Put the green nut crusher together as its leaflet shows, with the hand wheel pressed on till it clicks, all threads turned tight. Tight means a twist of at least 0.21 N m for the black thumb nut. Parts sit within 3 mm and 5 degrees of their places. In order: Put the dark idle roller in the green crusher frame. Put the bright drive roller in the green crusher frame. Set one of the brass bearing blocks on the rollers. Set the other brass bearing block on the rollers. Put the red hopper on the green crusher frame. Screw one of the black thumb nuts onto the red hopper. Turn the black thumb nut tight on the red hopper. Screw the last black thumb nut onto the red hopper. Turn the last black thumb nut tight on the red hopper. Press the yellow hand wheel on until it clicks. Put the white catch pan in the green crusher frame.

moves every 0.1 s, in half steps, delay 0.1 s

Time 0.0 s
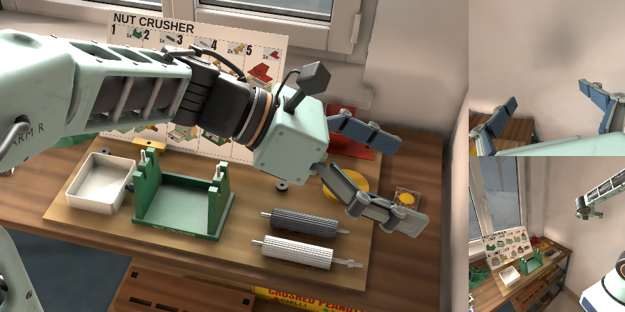C545 R552622357591539488495483402138e458552294

hold
R500494500
R500480500e500482500
R500464500e500464500
R500456500e500456500
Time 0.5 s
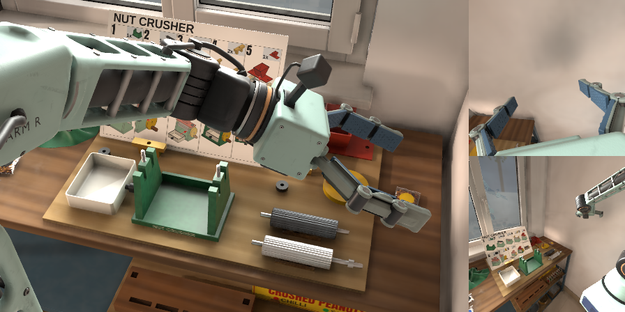C545 R552618357591539488495483402138e458548294

R500458500e499458498
R500462500e501458502
R500478500e502470503
Re500488504
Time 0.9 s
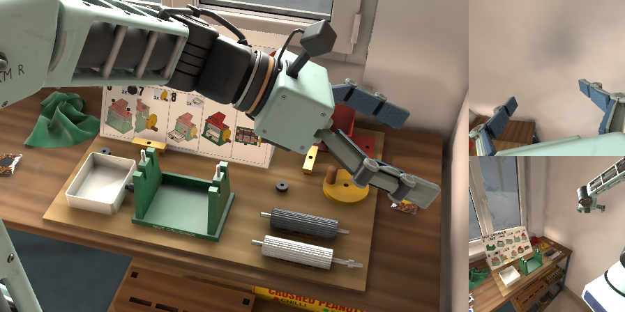C545 R552610357591539488495483402138e458541294

hold
hold
hold
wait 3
Re510500494
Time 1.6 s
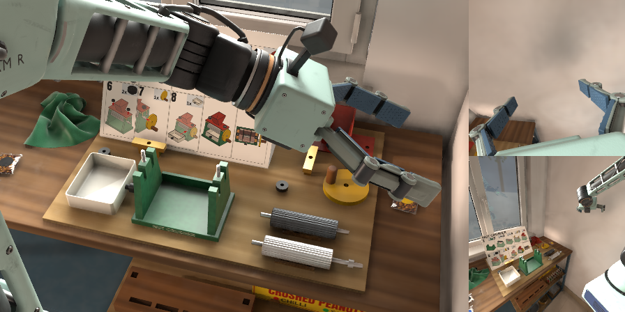C545 R552611357591539488495482402138e458540294

hold
Re513500495
hold
hold
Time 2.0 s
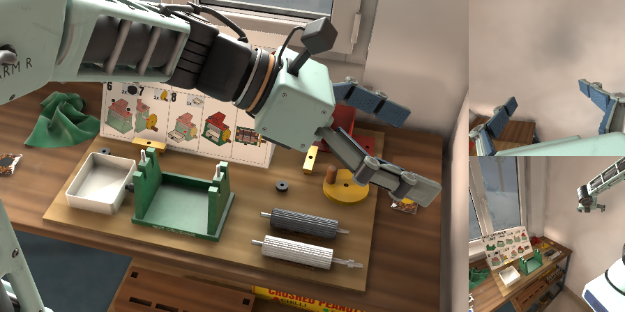C545 R552610357591539488495483402138e460540293

hold
hold
B501501500
B503507500
B506515500
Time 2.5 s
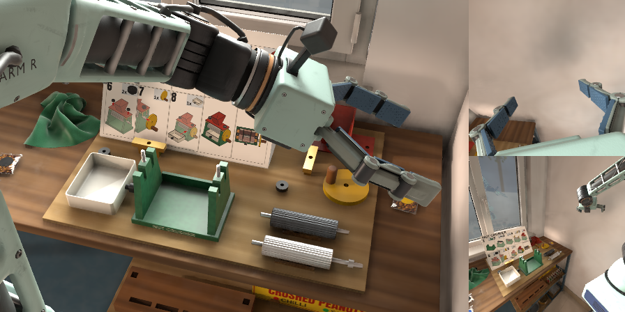C545 R552610357591539488495483402138e461540293

B510522500
B512527500
B513530500
B512528500
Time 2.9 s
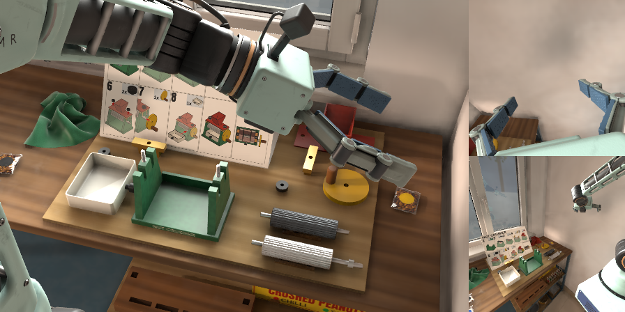C545 R547610365591539488495483402138e455540301

B511524500
R502500499 B508518500
B505510500
hold
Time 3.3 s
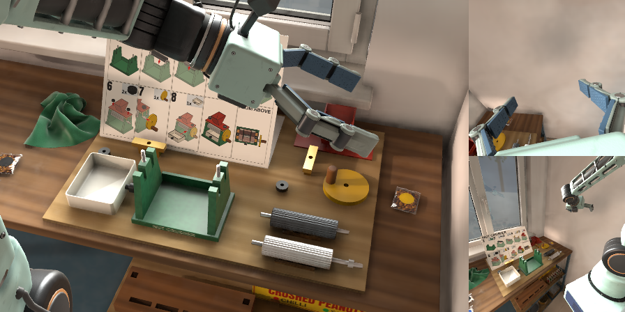C545 R539610375591539488495482402138e448540312

hold
hold
hold
hold
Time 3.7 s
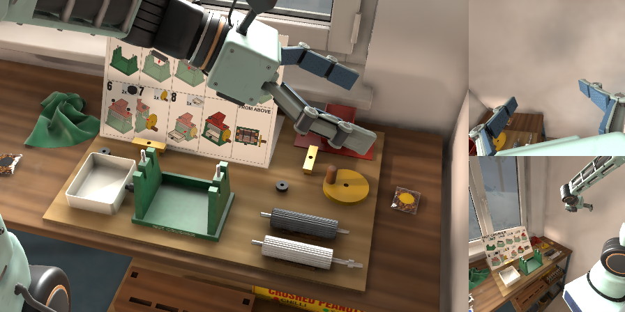C545 R540610375591539488495483402138e448540311

R499520526502502503500
R499542549502504508500
R498566564503506512500
R497580562504506514500
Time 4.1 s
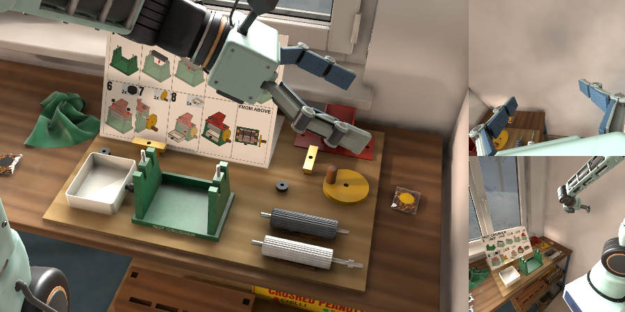C545 R539615380590542487494483402138e449540319

R499588557505506513500
R498590555506506515500
R498594555506506515500
R499592552506506515500
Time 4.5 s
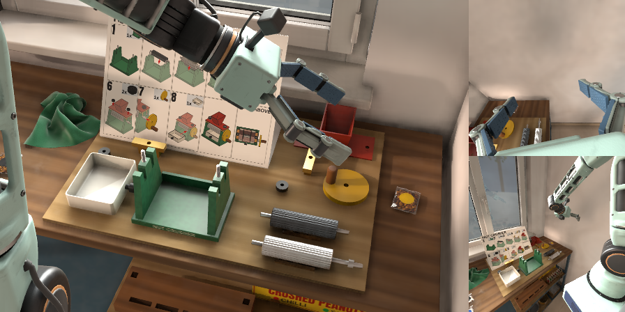C545 R539634393584552484490486402138e451543342

R497594550508504514500
R499594549508504514460
R500594547506506515460
R498594548506506515460
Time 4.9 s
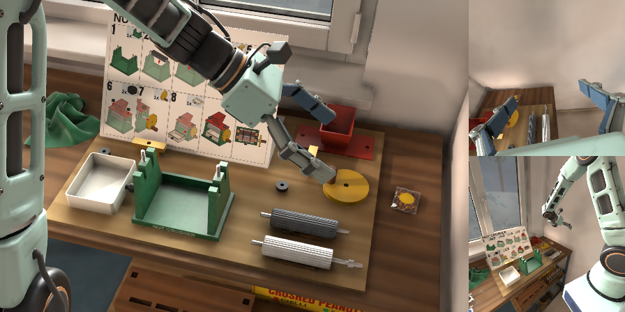C545 R539655404578560482486489402138e454551361

R498594548508504514460
R499594549508504514460
R499594549508506514460
R498594548510506513465
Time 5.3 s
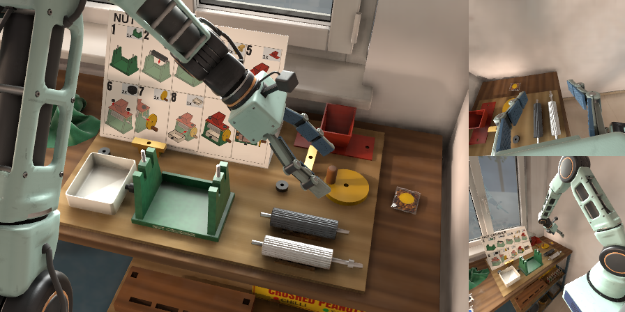C545 R539676415570569481481492402091e460563376

R498596548510504513500
R498596548510504513500
R499596545510506513500
R499592540509506511500
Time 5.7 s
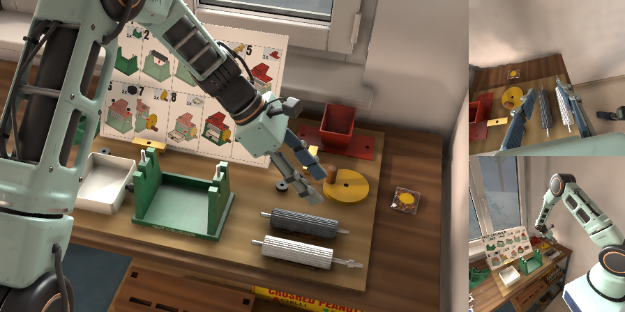C545 R538697425562576482477496403056e466577387

R500576528508504509500
R499554517507502508500
R500526507
hold
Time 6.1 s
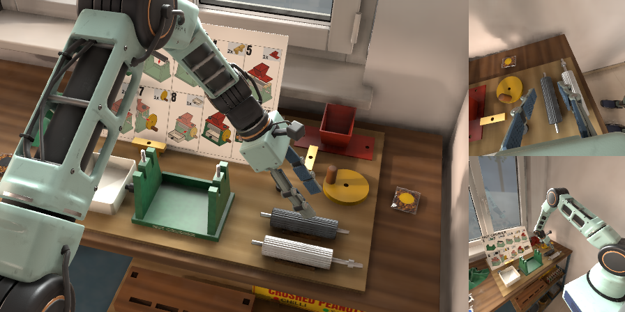C545 R538714432555582484473500404056e472590394

hold
hold
R496526500501498502500
R492552502
